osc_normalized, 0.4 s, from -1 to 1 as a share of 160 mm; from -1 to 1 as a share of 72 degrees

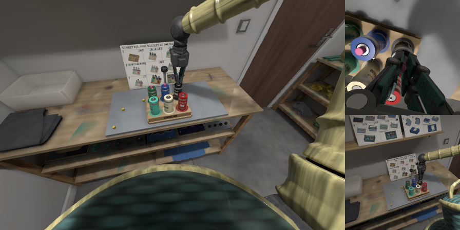R 706 -59 1013, 1 0 -100, 18 -98 0, 8. Camera 127 -3 1379, 65 -2 -76, -4 -100 0

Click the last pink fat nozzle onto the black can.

[-0.009, -0.003, -0.066, 0.000, 0.000, 0.000, 1.00]
